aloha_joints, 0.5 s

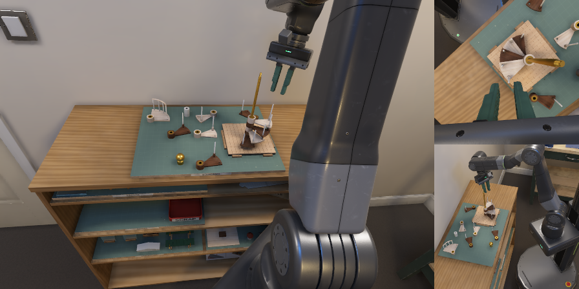R joints 44 31 76 6 84 30, 368 -356 1070, -5 21 -98, 97 26 0, 20. Torso joints 474. Base. Camera 75 242 1409, 48 -57 -67, -72 -69 7
[0.771, 0.544, 1.320, 0.113, 1.464, 0.518, 0.18, 0.474, 0.000, 0.000, 0.000]

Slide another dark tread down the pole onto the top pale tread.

[0.583, 0.354, 1.600, 0.085, 1.386, 0.368, 0.18, 0.474, 0.000, 0.000, 0.000]
